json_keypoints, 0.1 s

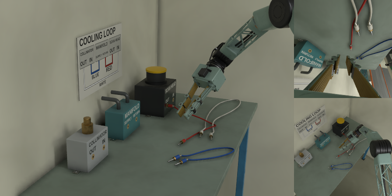R 854 -468 117, 32 70 -64, -91 42 0, 28. Base. Camera 358 1280 787, 34 -88 -32, -93 -36 1
{"arm": {"points": [814.7, -552.1, 193.9, 875.5, -478.4, 117.4, 831.5, -458.0, 117.4]}, "base": [0.0, 0.0, 0.000]}

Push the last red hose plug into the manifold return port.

{"arm": {"points": [817.7, -523.8, 182.7, 862.0, -438.1, 107.4, 814.9, -426.6, 108.5]}, "base": [0.1, 0.0, 0.000]}
